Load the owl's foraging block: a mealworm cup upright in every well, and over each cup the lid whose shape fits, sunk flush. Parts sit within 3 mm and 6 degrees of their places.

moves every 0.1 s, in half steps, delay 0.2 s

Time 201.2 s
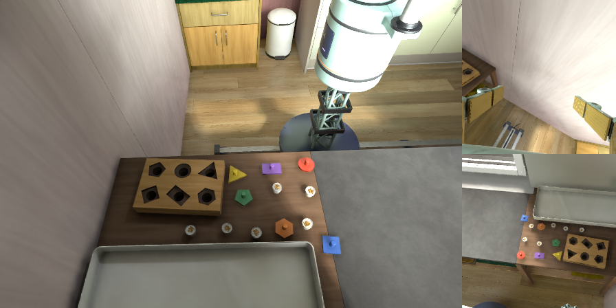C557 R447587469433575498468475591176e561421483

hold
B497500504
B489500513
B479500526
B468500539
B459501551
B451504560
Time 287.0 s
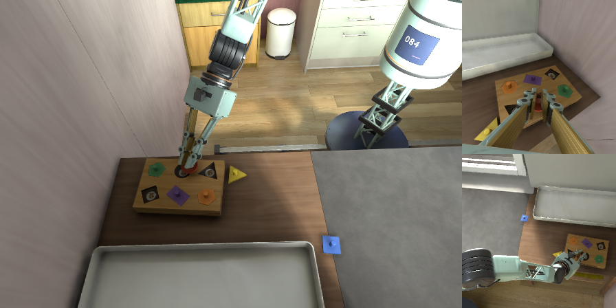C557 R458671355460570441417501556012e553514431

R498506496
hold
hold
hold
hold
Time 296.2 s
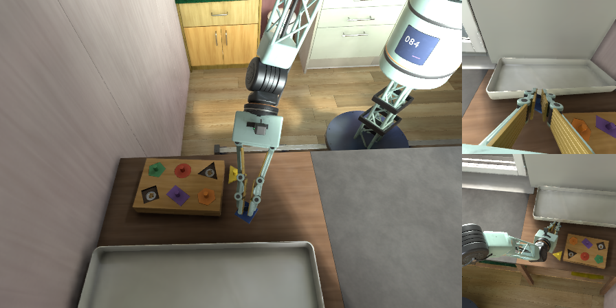C557 R501665315481560422403500524012e565511411

R393500527506532505500
R392502529506530505500
R392502529505530504500
R391500528505530504500
R391500528505528504500
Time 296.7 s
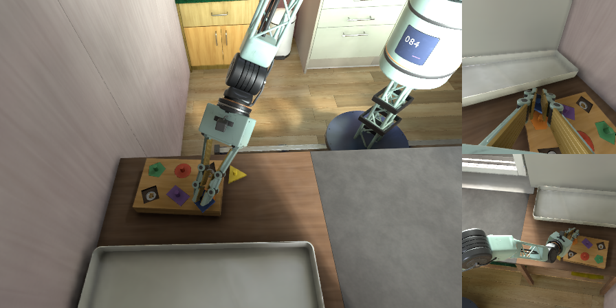C557 R471665323462564433413498548012e561515414

R391504528505526504500
R395510526505524504500
R408518521505520504500
R427526518502516504500
R453528508501510506500
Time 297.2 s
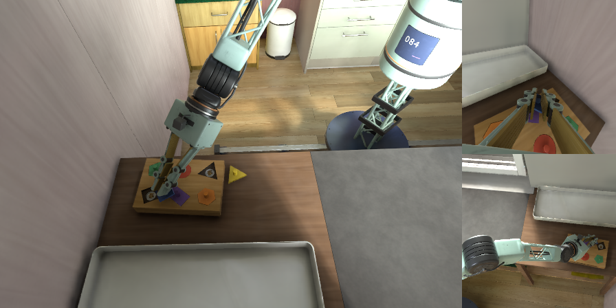C557 R442666331448566446425496566012e556524416

R476526501499506504500
R491516498500504503500
R498508499
hold
R500502500
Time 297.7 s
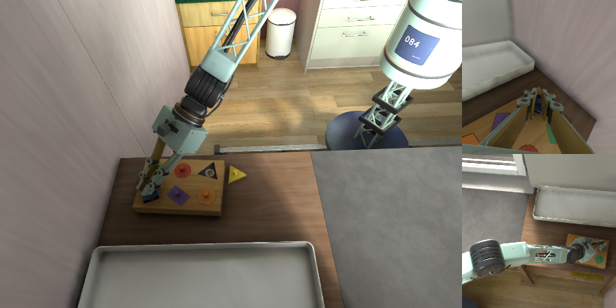C557 R431672334443566451431494572012e553534415

R500502500
hold
hold
R501506498
R500512497
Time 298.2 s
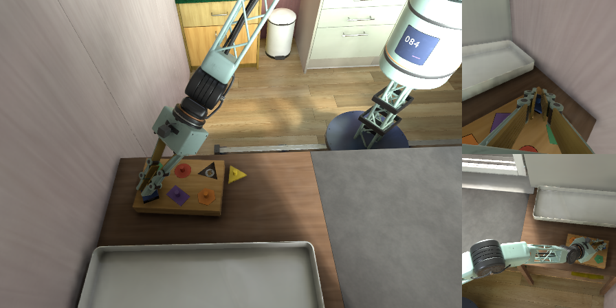C557 R431673334442566451431493572012e553534415

R498512496
R497506495
R498502493
R499502494497500500500
R502506501490500502500
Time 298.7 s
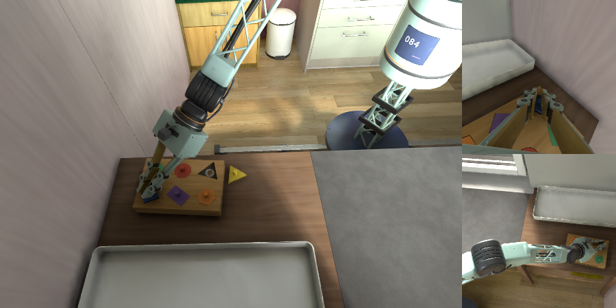C557 R430675333442566451431493572012e553537415

R502512504482500506500
R502514507480500509500
R504512508481500511500
R503506505488500506500
R500504503496500502500
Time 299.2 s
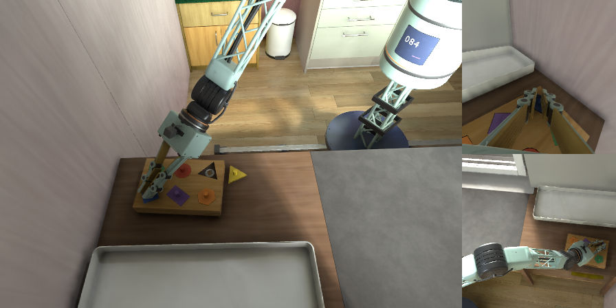C557 R431677334439556444432499573012e551540417

hold
hold
hold
hold
hold
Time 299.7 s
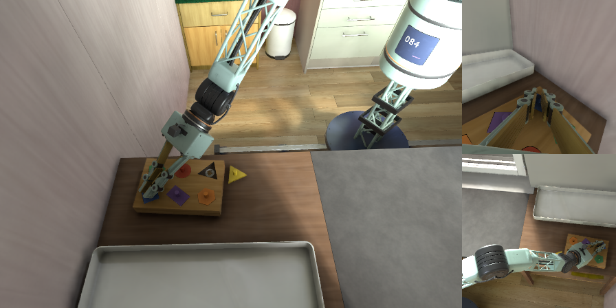C557 R431677334438553442432500573012e550541417

hold
R499502502
hold
hold
R500502500500500500531
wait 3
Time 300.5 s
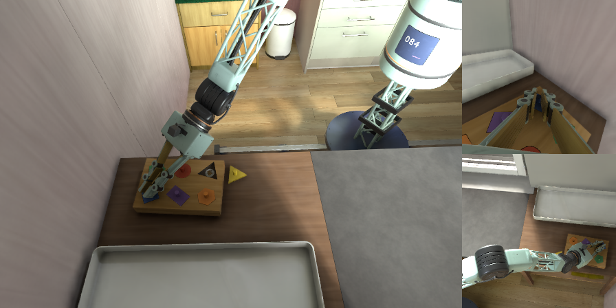C557 R431677334438553442432500573013e550542418

hold
R500500500
R506490502500500497500
R513474506499502494500
R528462510503504487500
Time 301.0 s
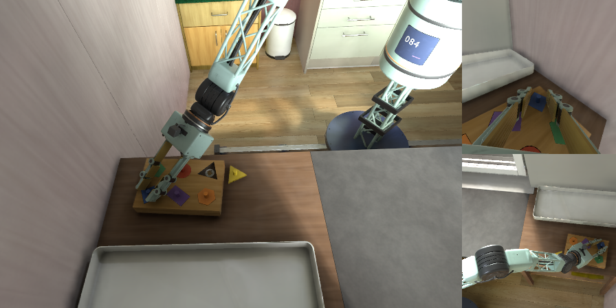C557 R431678334438553442432500573044e550542418

R544466512506506477500
R554476515507510469500
R559486516508516468500
R557492518511518470500
R553494514512518476500
